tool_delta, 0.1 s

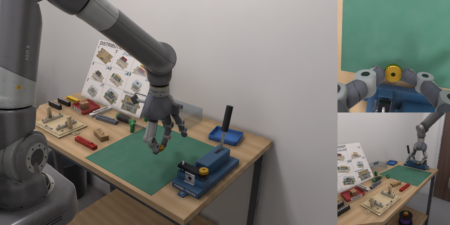R -26 537 917, 0 100 1, 52 -1 85, 22, tips 0 -24 176, 30 98 175, 0 21 177, -30 104 172. Camera 637, 0 42 91, 100 0 0

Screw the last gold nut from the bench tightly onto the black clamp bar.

R482497486501500463485t500507498i500497501m500490497r500496502
